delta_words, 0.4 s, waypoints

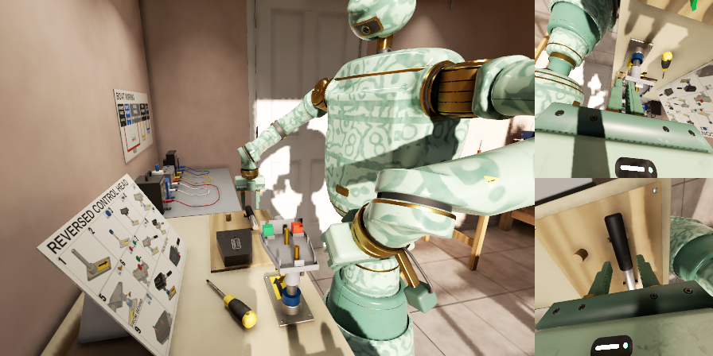R -69 394 966, 0 100 0, 98 0 21, 43. L 124 263 389, -14 77 63, -98 0 -22, 8. Base. Camera 455, 0 28 96, 100 1 0

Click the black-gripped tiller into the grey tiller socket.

R down 44 near 2 tipaway 0 L right 0 close 8 B500500500
